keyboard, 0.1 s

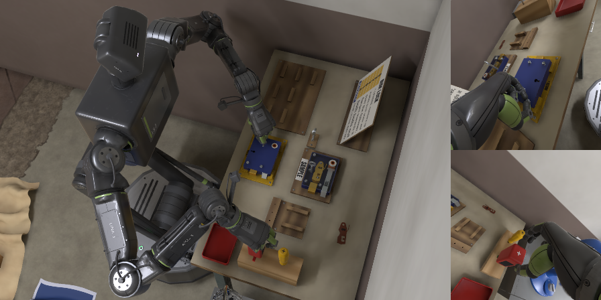R -24 1508 520, -1 100 0, 94 1 -35, 59, tips 15 10 124, 23 84 125, 6 84 125, -10 40 66, -22 39 60. L -11 1720 957, -3 100 1, -50 -3 86, 0, tips 18 -35 107, 19 -54 108, 6 -45 63, -10 -43 55, -22 -42 51. Base. Camera 1755, -6 88 47, 100 7 0

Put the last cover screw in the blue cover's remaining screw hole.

L> z2 thumb 0 3 0 index 0 -3 0
